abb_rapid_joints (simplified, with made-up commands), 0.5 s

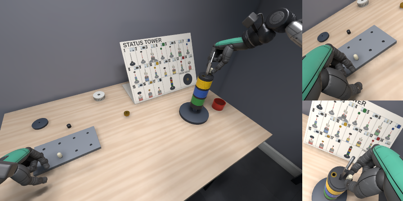R joints 79 69 -50 83 96 -71 3, 587 -371 999, -6 28 -96, 98 21 0, 2, tips 16 34 124, 16 56 126, 7 45 64, -10 42 57, -21 41 52. L joints 73 92 -88 143 37 -46 82, 396 218 826, 3 -29 -96, -100 -9 0, 13, tips 15 -27 125, 15 -66 125, 7 -44 74, -10 -40 66, -22 -39 59. Torso joints 200. Base. Head -14 31. Camera 166 -21 1255, 73 -20 -66, -23 -97 4
T_ROB_R: MoveAbsJ [78.6,68.9,-50.4,82.7,95.5,-70.9,2.6], v10, fine, tool0;
T_ROB_R: g_MoveTo 1.5;
T_ROB_R: Set_thumb [15.7,34.1,124.1];
T_ROB_R: Set_index [16.2,56.4,125.8];
T_ROB_R: Set_middle [6.6,44.8,64.3];
T_ROB_R: Set_ring [-10.0,42.4,57.4];
T_ROB_R: Set_little [-21.2,41.0,52.2];
T_ROB_L: MoveAbsJ [73.0,92.3,-88.0,143.0,36.6,-45.7,82.1], v10, fine, tool0;
T_ROB_L: g_MoveTo 13.1;
T_ROB_L: Set_thumb [15.1,-26.8,124.7];
T_ROB_L: Set_index [14.9,-66.2,125.3];
T_ROB_L: Set_middle [6.6,-43.6,74.2];
T_ROB_L: Set_ring [-9.9,-39.9,66.0];
T_ROB_L: Set_little [-21.7,-39.1,59.4];
Set_torso [200.2];
Set_base [0.0,0.0,0.0];
Set_head [-13.5,31.1];

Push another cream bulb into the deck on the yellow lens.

T_ROB_R: MoveAbsJ [77.6,68.9,-50.6,82.6,95.6,-69.8,2.1], v20, fine, tool0;
T_ROB_R: g_MoveTo 0.0;
T_ROB_R: Set_thumb [18.5,58.1,114.9];
T_ROB_R: Set_index [20.4,31.9,114.5];
T_ROB_R: Set_middle [6.6,44.8,63.5];
T_ROB_R: Set_ring [-10.1,42.6,57.2];
T_ROB_R: Set_little [-21.2,42.0,51.2];
T_ROB_L: MoveAbsJ [73.0,92.1,-88.0,142.9,36.7,-45.8,82.1], v10, fine, tool0;
T_ROB_L: g_MoveTo 12.9;
T_ROB_L: Set_thumb [15.2,-26.9,124.7];
T_ROB_L: Set_index [15.5,-66.0,125.4];
T_ROB_L: Set_middle [6.5,-43.8,73.9];
T_ROB_L: Set_ring [-10.0,-40.1,65.7];
T_ROB_L: Set_little [-21.4,-39.3,59.2];
